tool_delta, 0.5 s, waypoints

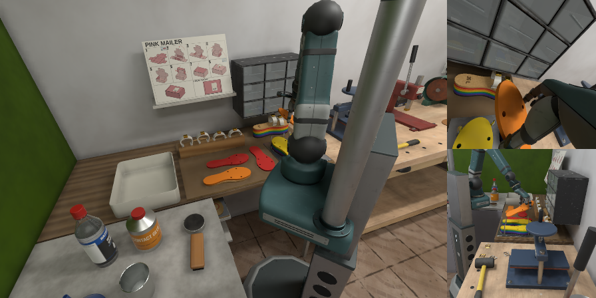R 321 479 1030, -12 99 7, 40 -1 92, 55, tips 15 -1 126, 15 94 126, 6 44 64. Base. Camera 1581, -3 54 84, 100 6 0

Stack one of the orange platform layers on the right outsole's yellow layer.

R416533500496507531485t500506501i499493502m500500500 B500500500
